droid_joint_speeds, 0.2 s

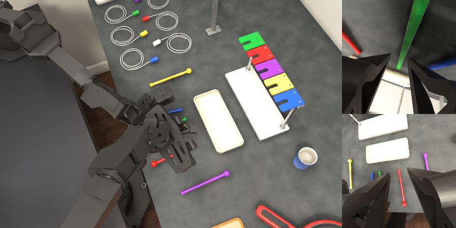R joints 42 0 112 -25 44 -123, 416 -228 176, 52 8 -85, 2 -100 -8, 30. L joints 67 64 38 -35 56 77, 416 -108 18, 60 -18 -78, 12 98 -14, 30. Camera 311 -457 831, 13 42 -90, 89 -44 -8

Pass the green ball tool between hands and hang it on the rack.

[0.00, 0.00, 0.00, 0.00, 0.00, 0.00, 0.54, 0.00, 0.03, -0.05, 0.00, 0.02, -0.01, 1.00]
